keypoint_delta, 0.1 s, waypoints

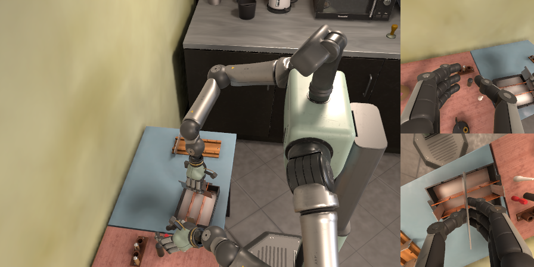R -69 1241 870, 1 99 -14, -49 -12 -86, 0, tips 0 -7 144, 23 7 147, 0 7 146, -23 7 146. L -173 1097 582, -72 58 40, 49 1 87, 26, tips 0 23 145, 23 -21 146, 0 -21 146, -23 -21 146. Base. Camera 2208, -4 72 69, 100 5 0

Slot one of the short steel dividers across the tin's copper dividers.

R493501478503501503503499493t500529481i500481490m500485492r500482491 L500500500502500505498500497t500500500i500501500m500500500r500500500 B500501500
